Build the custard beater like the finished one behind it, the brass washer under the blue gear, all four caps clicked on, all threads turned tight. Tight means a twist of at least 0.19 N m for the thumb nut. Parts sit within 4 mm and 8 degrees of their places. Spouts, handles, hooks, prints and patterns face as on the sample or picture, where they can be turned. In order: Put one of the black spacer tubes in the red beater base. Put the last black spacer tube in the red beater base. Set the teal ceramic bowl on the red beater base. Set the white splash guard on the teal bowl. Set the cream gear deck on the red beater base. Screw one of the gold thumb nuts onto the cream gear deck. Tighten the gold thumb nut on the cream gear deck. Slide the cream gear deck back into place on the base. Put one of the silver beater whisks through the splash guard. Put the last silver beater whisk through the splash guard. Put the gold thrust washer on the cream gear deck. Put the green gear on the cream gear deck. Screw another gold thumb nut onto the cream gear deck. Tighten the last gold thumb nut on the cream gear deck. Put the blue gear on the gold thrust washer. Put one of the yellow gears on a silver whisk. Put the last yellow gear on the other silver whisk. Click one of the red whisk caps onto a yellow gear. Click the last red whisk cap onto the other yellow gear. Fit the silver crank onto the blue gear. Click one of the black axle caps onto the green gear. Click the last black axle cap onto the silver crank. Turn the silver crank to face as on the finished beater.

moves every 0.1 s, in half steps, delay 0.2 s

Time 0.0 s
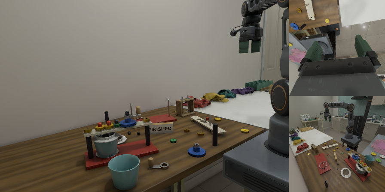C511 R628503481500600500583500555094e617459397

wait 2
R500502500e500490500
Re499480499
Re500472497
Re500468500
Re500462500
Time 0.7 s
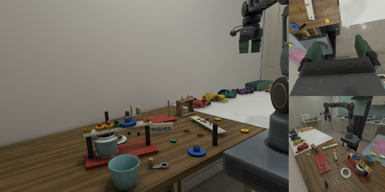C511 R628503481500600500583500555094e617458397

Re500460500
Re500462503
R500500500e500466503
Re500470503
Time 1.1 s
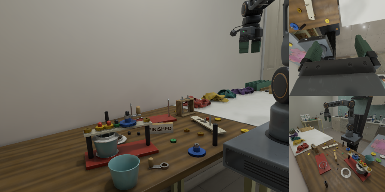C511 R628503481500600500583500555094e617450397

Re500478503
R500498500
hold
hold
